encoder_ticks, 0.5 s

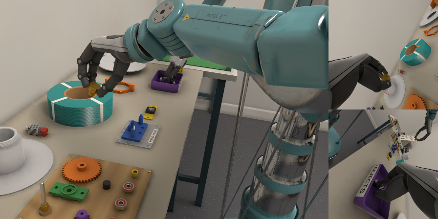R joints 18 77 -71 104 34 -1 -15, 320 -354 26, 35 -14 -93, 39 92 0, 9, tips 21 28 124, 16 58 126, 7 45 63. L joints 59 47 -80 109 20 -37 42, 519 121 198, 36 -10 -93, -70 62 -34, 18, tips 15 -29 124, 21 -63 125, 4 -62 125. Torso joints 417. Base. Camera 443 686 450, -10 -88 -46, -99 7 9
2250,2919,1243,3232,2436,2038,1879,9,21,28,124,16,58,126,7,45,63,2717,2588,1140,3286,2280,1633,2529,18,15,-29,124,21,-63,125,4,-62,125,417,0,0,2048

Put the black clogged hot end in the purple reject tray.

2263,2917,1228,3230,2438,2033,1879,10,21,27,124,16,59,126,7,45,63,2717,2588,1140,3286,2280,1632,2529,3,16,-42,121,21,-55,122,4,-58,124,417,0,0,2048
